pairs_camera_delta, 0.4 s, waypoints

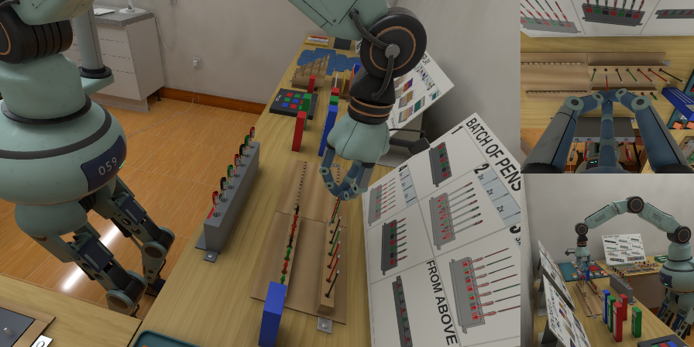R 150 29 508, -6 78 62, -70 41 -59, 0, tips 0 -6 147, 8 4 147, -7 4 147. Base. Camera 1270, 6 -78 -62

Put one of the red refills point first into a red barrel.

position x=-128 y=-79 z=-68 rotation rx=+0.1 ry=-0.1 rz=+0.1 grip=+1 thumb thumb_x=+0 thumb_y=+3 thumb_z=-1 index index_x=-4 index_y=-2 index_z=-2 middle middle_x=+4 middle_y=-2 middle_z=-2
